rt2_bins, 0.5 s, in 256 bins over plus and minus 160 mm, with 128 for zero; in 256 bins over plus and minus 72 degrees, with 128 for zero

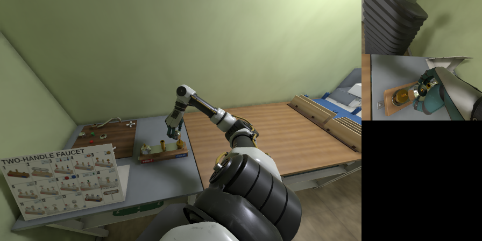R 369 -386 184, 1 0 -100, -11 99 -1, 44, tips 15 17 124, 24 76 126, 7 76 125, -10 43 57, -22 42 52. Base. Head -48 42. Camera 47 -69 689, 50 -55 -67, -74 -67 0

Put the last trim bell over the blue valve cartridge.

0 119 121 117 128 128 133 178 127 126 128 128 129 128 128 129 128 128 127 128 128 127 129 128 128 128 128 128
